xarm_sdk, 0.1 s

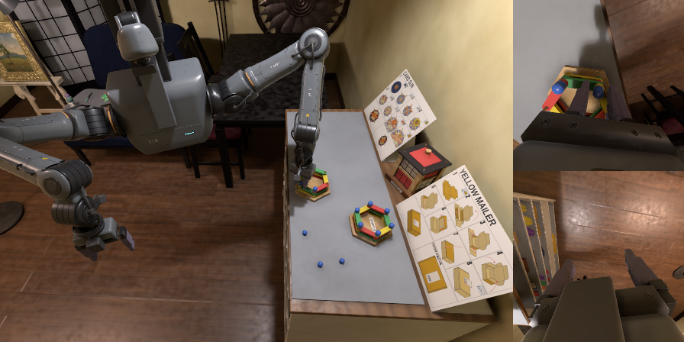R 463 -223 278, 0 0 -100, 0 -100 0, 94. L 260 467 79, 0 1 -100, -76 -65 0, 34. Base. Camera 937 105 1011, -65 16 -75, 28 96 -4
right.set_servo_cartesian([463.3, -222.6, 277.9, 180.0, 0.0, 0.0])
right.set_gripper_position(850)
left.set_servo_cartesian([259.5, 466.7, 78.9, -179.9, 0.4, -49.7])
left.set_gripper_position(308)
base.move(0.0, 0.0, 0.0)

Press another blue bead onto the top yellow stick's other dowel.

right.set_servo_cartesian([463.2, -222.6, 277.6, 180.0, 0.0, 0.0])
left.set_servo_cartesian([259.1, 466.5, 79.3, -180.0, 0.4, -49.7])
base.move(-0.2, 0.0, 0.0)
